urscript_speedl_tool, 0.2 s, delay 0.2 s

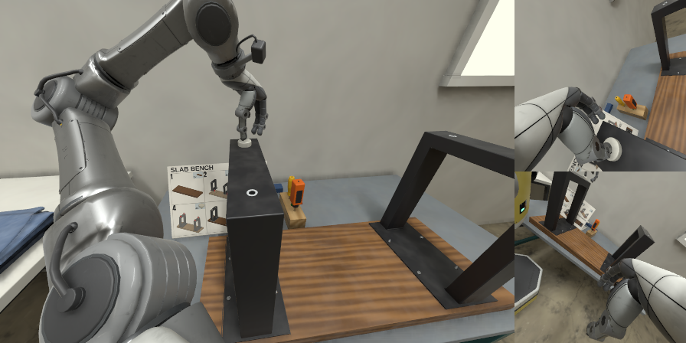R 523 252 -211, 0 100 0, -15 -1 99, 68, tips 12 8 134, 24 93 135, 7 93 135, -12 94 131. L -16 132 434, -6 100 0, -49 -2 -87, 45, tips 14 -20 133, 25 -81 136, 7 -81 135, -11 -43 71. Base. Head 45 30. Camera 1263, 0 50 87, 100 0 0

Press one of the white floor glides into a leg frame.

speedl(in_tool([0.000, 0.000, 0.000, 0.00, 0.00, 0.00]), a=5) # right
rq_move(87) # right
set_thumb([0.000, 0.000, 0.000]) # right
set_index([0.000, 0.000, 0.000]) # right
set_middle([0.000, 0.000, 0.000]) # right
set_ring([0.000, 0.000, 0.000]) # right
speedl(in_tool([-0.001, -0.001, 0.002, 0.00, 0.00, 0.00]), a=5) # left
rq_move(141) # left
set_thumb([-0.004, 0.011, 0.001]) # left
set_index([0.000, 0.000, 0.000]) # left
set_middle([0.000, 0.000, 0.000]) # left
set_ring([0.000, 0.000, 0.000]) # left
set_base([0.000, 0.000, 0.00])
set_head([0.00, 0.00])
